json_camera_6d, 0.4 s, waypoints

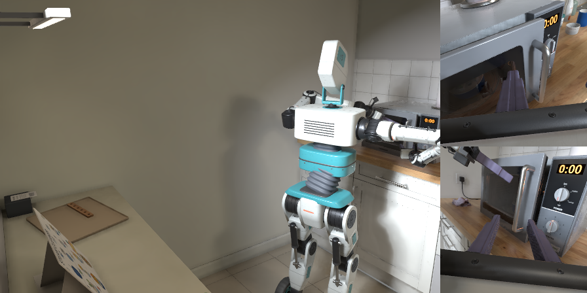R 1062 1 2061, 24 -27 93, 97 4 -24, 55. L 1075 -135 2220, 92 39 8, -3 27 -96, 0. Base. Camera 778, -3 -96 -27
{"right": {"position": [1.062, 0.001, 2.061], "rotation": [-0.029, -0.961, -0.274, 0.970, 0.040, -0.240], "gripper": 0.055}, "left": {"position": [1.075, -0.135, 2.220], "rotation": [0.400, -0.879, -0.258, -0.031, 0.269, -0.963], "gripper": 0.000}, "base": [0.000, 0.000, 0.000]}

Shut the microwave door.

{"right": {"position": [1.061, 0.001, 2.062], "rotation": [-0.028, -0.961, -0.276, 0.969, 0.042, -0.245], "gripper": 0.055}, "left": {"position": [1.104, -0.137, 2.231], "rotation": [0.353, -0.902, -0.249, 0.015, 0.272, -0.962], "gripper": 0.000}, "base": [0.000, 0.000, 0.000]}
